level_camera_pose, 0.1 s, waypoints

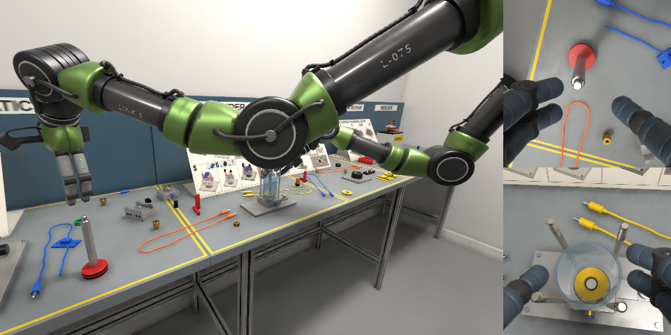R 80 255 780, -47 74 47, 71 1 70, 61, tips 0 -39 145, 12 38 147, -12 39 147. L -357 190 425, 0 100 -1, -75 0 66, 38, tips 0 28 145, 12 -27 147, -12 -27 147. Base. Camera 388, 1 29 96, 100 -3 0
R520564445453574547571501570061t500500500i500500500m500500500 L411548356500600499425500566038t500500500i500500500m500500500 B500500500

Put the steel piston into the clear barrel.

R520549445452574548571501570063t500498500i500501500 L411548356499600499425500566038i500501500m500501500
